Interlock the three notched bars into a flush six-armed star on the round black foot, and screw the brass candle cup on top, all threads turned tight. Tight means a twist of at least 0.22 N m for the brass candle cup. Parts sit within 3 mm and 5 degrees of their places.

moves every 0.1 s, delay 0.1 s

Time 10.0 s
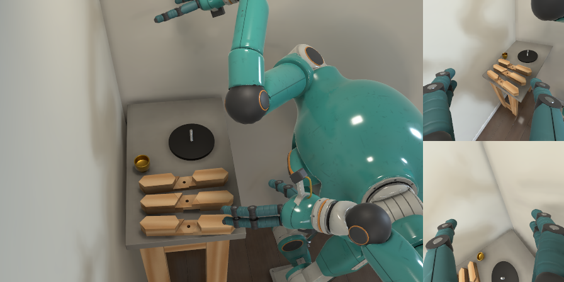C550 R471666498410542513529533590126t500425646i512574647m488574647e514673422 L515689371428547551567529569126t500575645i512426647m488426647e605695293

hold
B499501499
B498504495
B496509491
B493514486
B490518481
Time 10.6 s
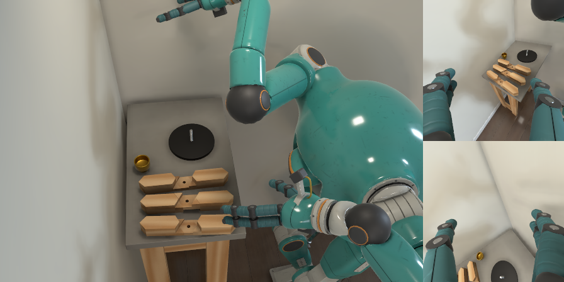C550 R473666498411542515530533589126t500425646i512574647m488574647e515673422 L516689371428547552568529568126t500575645i512426647m488426647e604695292

B488521477
B487525474
B486529470
B485532467
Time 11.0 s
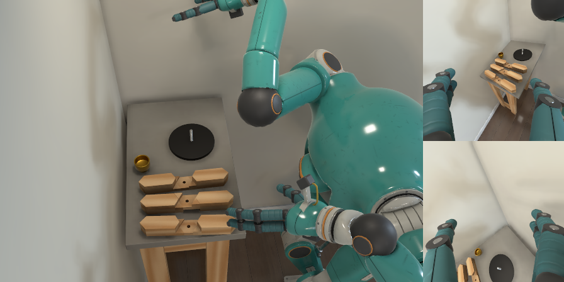C550 R485666498412542520536533587126t500425646i512574647m488574647e522673420 L519689368432547556572529563126t500575645i512426647m488426647e602695284

B483534465
B482535463
B481537461
B481538459
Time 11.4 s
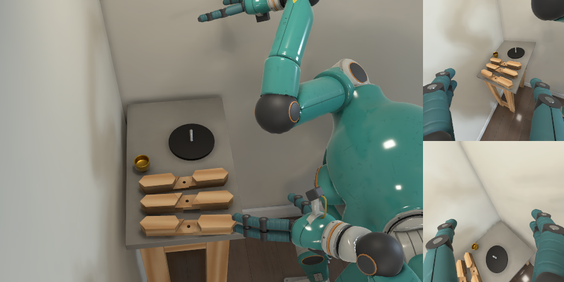C550 R503666497414542530545533583126t500425646i512574647m488574647e531673415 L523689364438547563578529555126t500575645i512426647m488426647e596695271

B481538459
B481538460
B481538461
B482537462
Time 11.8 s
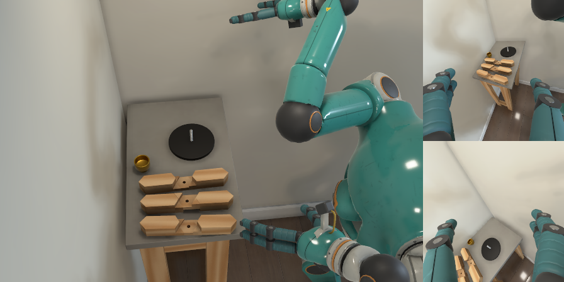C550 R523666493418542540555533577126t500425646i512574647m488574647e542673409 L527689359446547570584529545126t500575645i512426647m488426647e589695258

B483535463
B484532465
B485530468
B486527472
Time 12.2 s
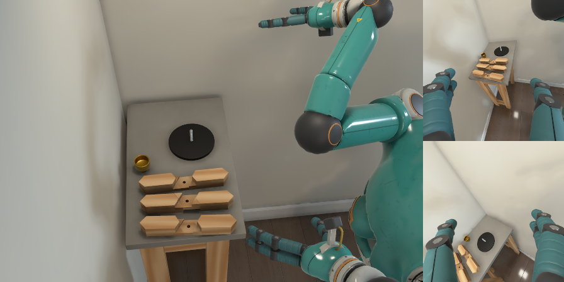C550 R540666488423542548562533571126t500425646i512574647m488574647e550673401 L530689354454547575589529537126t500575645i512426647m488426647e580695247

B488523476
B490519480
B492515484
B494511488
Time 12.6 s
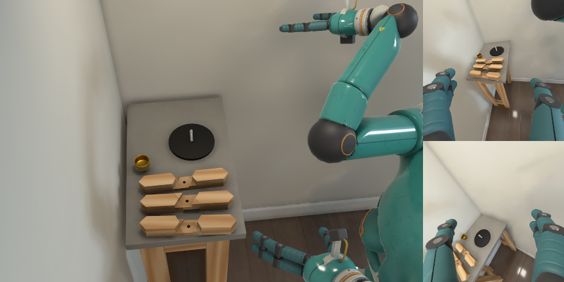C550 R554666482427542555568533565126t500425646i512574647m488574647e556673396 L532689350461547579591529529126t500575645i512426647m488426647e574695239

B496507492
hold
hold
hold
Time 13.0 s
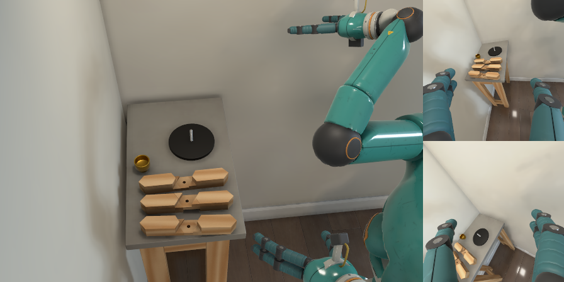C550 R558666481429542556570533563126t500425646i512574647m488574647e558673394 L533689348463547580592529526126t500575645i512426647m488426647e571695237

hold
hold
R499498501501501499500t500505500i500495500m500495500 L499501499501500500500t500495500i500505500m500505500
R498497503501503497500t500512500i500488500m500488500 L498502500t500488500i500512500m500512500
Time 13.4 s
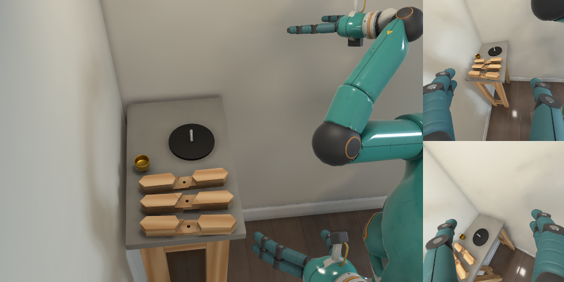C550 R557666481429542556570533563126t500425646i512574647m488574647e557673394 L533689349463547580592529526126t500575645i512426647m488426647e571695237

R497494506502505495500t500511500i500489500m500489500 L497505499503500499500t500488500i500512500m500512500
R495491508504507492500t500509499i500490499m500490499 L495507498504501498500t500490500i500511500m500511500
R493487512506510489500t500507499i500490499m500490499 L493509497506501497500t500493500i500511500m500511500
R491484515507513486500t500506500i500489500m500489500 L491511496507501497500t500495500i500511500m500511500
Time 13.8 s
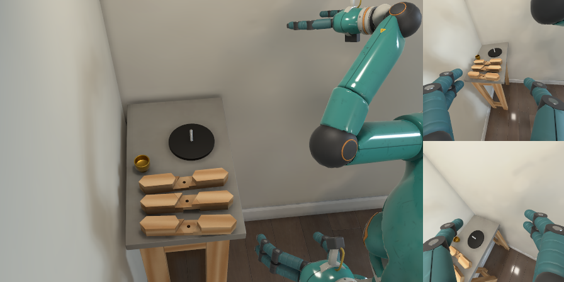C550 R556664484437545563577525559105t500438646i512560647m488560647e556676395 L531691348464544582593526527105t500562646i512440647m488440647e572698236

R489483516509516483500t500506500i500488500m500488500 L489513496509501496500t500495500i500511500m500511500
R487484515511518482500t500507500i500487500m500487500 L488515496510501496500t500494500i500511500m500511500
R484486512513518481500t500508500i500488500m500488500 L487515495510502496500t500492500i500511500m500511500
R482489508514519480500t500508500i500488500m500488500 L487515495510502496500t500491500i500511500m500511500
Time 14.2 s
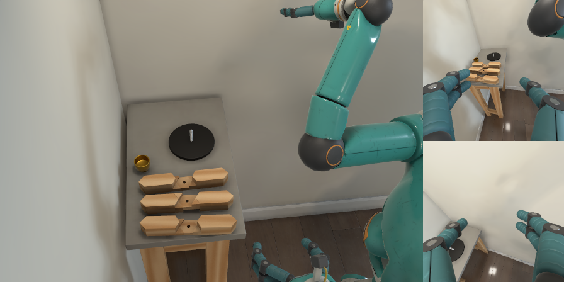C550 R553656491465549580591498541083t500446646i512546647m488546647e552684399 L527696347467535588594518528085t500555646i512453647m488453647e575707234

R481493504515520480500t500509500i500489500m500489500 L487516495511501496500t500491500i500512500m500512500
R481496501517520481500t500509500i500495500m500495500 L488516495511501496500t500491500i500505500m500505500
R481499498518519481500t500509500i500496500m500496500 L488516495510501496500t500492500i500505500m500505500
R482502496518519481500t500511500 L487515495510501495500t500491500
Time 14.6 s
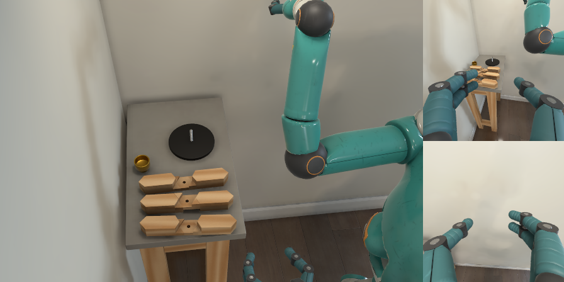C550 R546652493504534594593464508060t500456646i512534647m488534647e547700404 L521703345471522593596507528061t500544646i512466647m488466647e577720234

R484505494518519481500t500506499i500493499m500493499 L487515495510502495500t500498499i500504499m500504499
R486508492518518482500t500502500i500499500m500499500 L487516496510502496500t500488498i500511498m500511498e502532508
R488511490519517482500t500505499i500496499m500496499 L487516496510501496500t500498500i500501500m500501500
R489512489520517482500t500502500i500502500m500502500 L487516496510501496500t500488498i500507499m500507499
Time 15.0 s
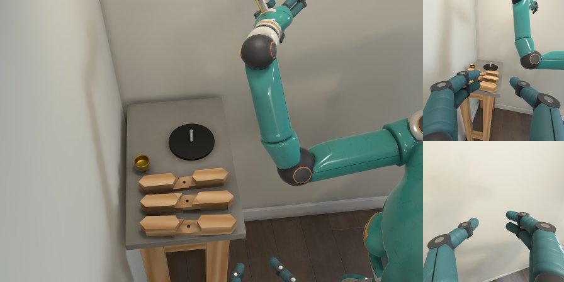C550 R540653490537502593577443471047t500465645i512529646m488529646e546717412 L516710343475510596597497526048t500536645i512471646m488471646e578733237

R490514488521517482500 L487515498508502496500t500500501i500495501m500495501
R491514488521518483500 L487515500506502496500
R491514488520518483500 L487514502505502496500t500504501
R492514487520517484500 L488513504504502496500i500498500m500498500
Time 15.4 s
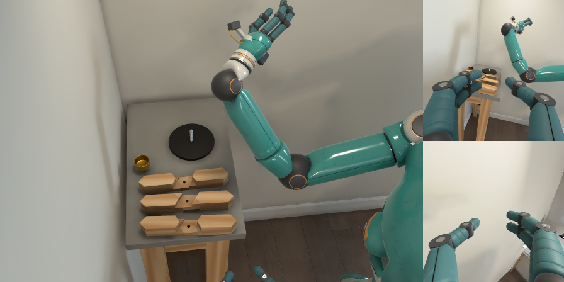C550 R535658484555463575548440436046t500467645i512531646m488531646e550735422 L510716342477499597597488523043t500531646i512471647m488471647e578746243

R493515485520517484500 L488513505502502496500
R494516485520518485500 L487513507500503497500
R495517484521518485500 L486511509498503497500
R495517483521517485500e520525534 L487510511497503497500
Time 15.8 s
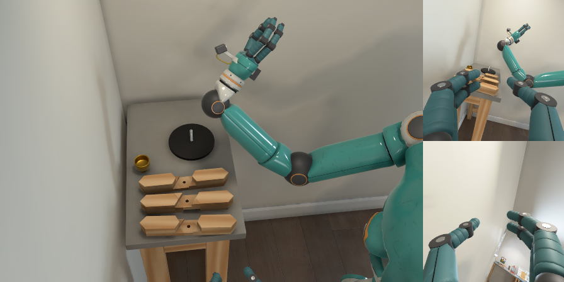C550 R532663477558432544515455412047t500467645i512531646m488531646e556748435 L505722345481497598597482518047t500533646i512469647m488469647e573751247

R495517482520517486500e522522534 L487510513496503497500
R496517483520518486500e523519532 L487510514494504497500
R496516483521518486500 L487509515493504498500
R496516483521517486500 L487509516493504498500
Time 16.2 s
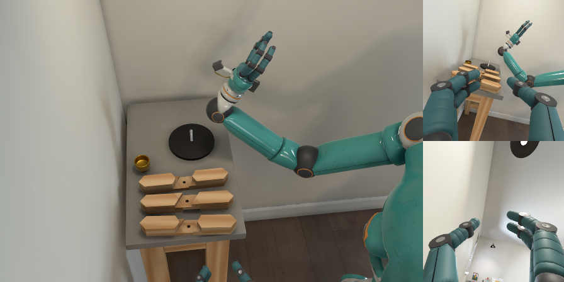C550 R529670469549414511487480403047t500467645i512531646m488531646e566758448 L500726349486502599597478515047t500533646i512469647m488469647e564749250

R495517483521517487500 L487509516493503497500
R494518484522517488500 L488508515492502497500
R493520486522517489500 L489507514492501497500
R492521488523516491500 L490506514493500498500
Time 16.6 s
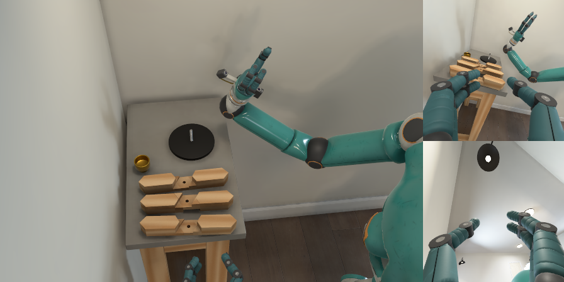C550 R526677460529408472461515409047t500467645i512531646m488531646e577764461 L495731356491513599596476511047t500533646i512469647m488469647e554744254

R490523489524516492500 L491505513493499498500
R489524490524516492500 L491504511492497498500
R489524490523516492500 L492503510492495498500
R489523489524515493500 L494502510492494498500
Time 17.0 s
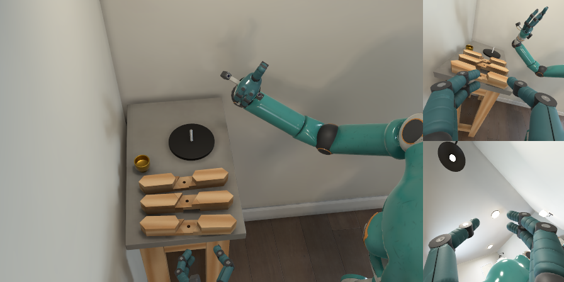C550 R521689454502424435444553436047t500467645i512531646m488531646e587762474 L490734363491526596595474516047t500533646i512469647m488469647e547738256

R489524489524515492500 L495501509492493498500
R490523489524515492500 L496500508492492498500
R490524488524515493500 L497499506492490499500
R489523488525515494500e522480526 L497498506492489499500
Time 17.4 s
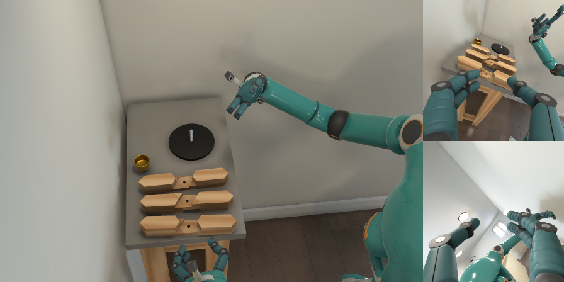C550 R516700449478452415441576473047t500467645i512531646m488531646e597758485 L487735367483538591592474528047t500533646i512469647m488469647e543729256

R488522489525514494500 L498497505492488499500
R488521490526513494500 L498497505492488499500e492475503
R488521489527512495500 L498498505492488498500
R488521489528510496500 L497498506492488498500
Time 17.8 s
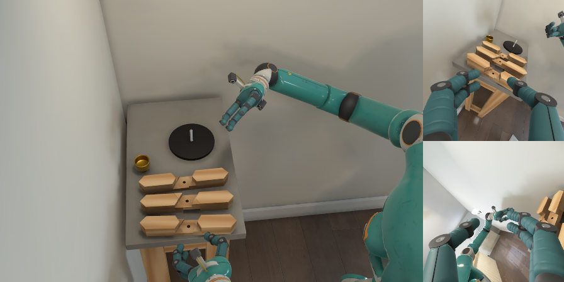C550 R511710444458483411445583510047t500467645i512531646m488531646e604748496 L486734368470547583587477544047t500533646i512469647m488469647e540717256

R487521489529509496500 L497497506492488499500
R487521489529510496500 L497497505491488499500
R488521490529510496500 L497498505491488498500
R490522490529509496500 L497498506492488498500
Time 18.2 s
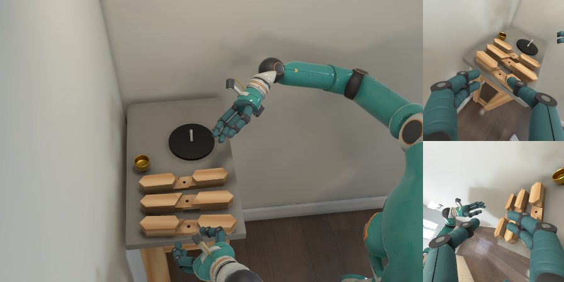C550 R504722439444528422457570556047t500467645i512531646m488531646e605731503 L484733371456559568575483563047t500533646i512469647m488469647e535714262

R491523491529510496500 L497498506492488499500
R493524492529510496500 L497497506492488499500
R495524494528510496500 L497498505492489499500
R496523496525510497500 L497498505492490499500
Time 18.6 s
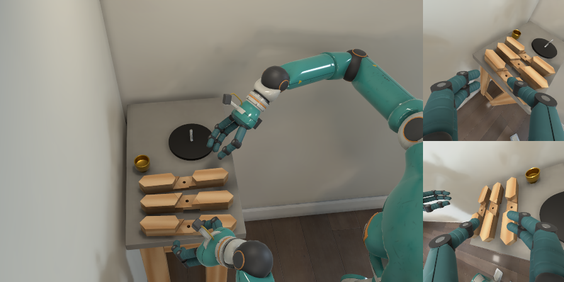C550 R500733436437559450470541586047t500467645i512531646m488531646e599716504 L483732373447567552562490577047t500533646i512469647m488469647e527713272

R497520497522509498500 L497498505494491499500
R497517497518507498500 L498499504495492499500
R498512497514505498500 L499499502496494499500
R499508498510503499500 L499499502497496500500
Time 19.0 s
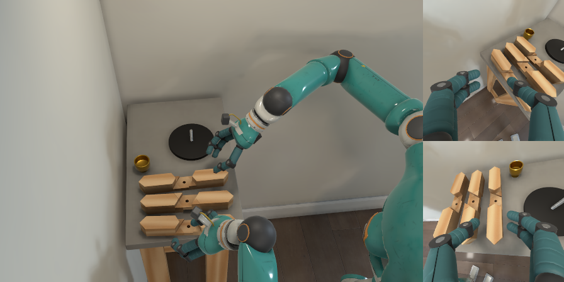C550 R498742436435573481483511598047t500467645i512531646m488531646e588714500 L482732375441572537551497586047t500533646i512469647m488469647e522711281

R500505498506502499500 L500500501498498500500
R500504499503501499500 L500500501499499500500
R499502499502501500500
R500501500
